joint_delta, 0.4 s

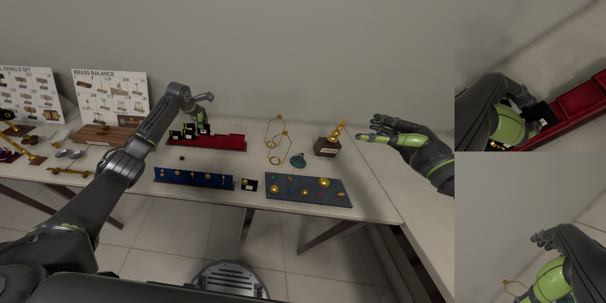R joints -4 46 32 137 51 -57 95, 452 -323 310, 68 70 -20, 72 -70 0, 96, tips 15 -12 123, 21 106 124, 4 106 125, -13 107 122, -28 104 102. L joints 62 21 -36 65 41 -82 24, 656 183 106, -13 -14 -98, -99 2 13, 9, tips 15 -34 124, 24 -58 125, 7 -58 124, -10 -43 56, -22 -41 51. Torso joints 443. Base. Camera 102 8 552, 68 8 -73, 11 -99 0

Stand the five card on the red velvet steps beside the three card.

Rt500500500 L489504500510497512498491t500490497i499505498m500507496r500500499l501501501 B500500500
